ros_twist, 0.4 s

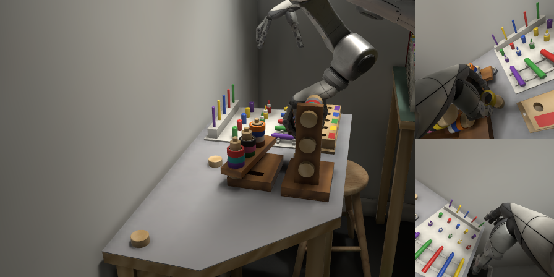R 547 -293 245, 0 0 -100, 100 0 0, 104, tips 9 -10 133, 25 112 135, 7 113 135, -11 113 131. L 430 -18 81, 0 0 -100, -98 -18 0, 34, tips 14 -24 134, 26 -75 135, 7 -75 135, -11 -45 62. Base. Camera 317 1044 558, 31 -85 -42, -95 -32 -5

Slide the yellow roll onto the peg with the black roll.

right_twist: {linear: {x: -0.001, y: 0.000, z: 0.000}, angular: {x: 0.00, y: 0.00, z: 0.00}}
right_gripper: {position: 0.104}
right_thumb: {thumb_x: 0.000, thumb_y: 0.000, thumb_z: 0.000}
right_index: {index_x: 0.000, index_y: 0.000, index_z: 0.000}
right_middle: {middle_x: 0.000, middle_y: 0.000, middle_z: 0.000}
right_ring: {ring_x: 0.000, ring_y: 0.000, ring_z: 0.000}
left_twist: {linear: {x: 0.166, y: 0.134, z: 0.139}, angular: {x: -0.01, y: -0.01, z: 0.01}}
left_gripper: {position: 0.019}
left_thumb: {thumb_x: -0.003, thumb_y: -0.001, thumb_z: -0.001}
left_index: {index_x: 0.000, index_y: 0.000, index_z: 0.000}
left_middle: {middle_x: 0.000, middle_y: 0.000, middle_z: 0.000}
left_ring: {ring_x: 0.000, ring_y: -0.001, ring_z: -0.002}
cmd_vel: {linear: {x: 0.000, y: 0.000}, angular: {z: 0.000}}
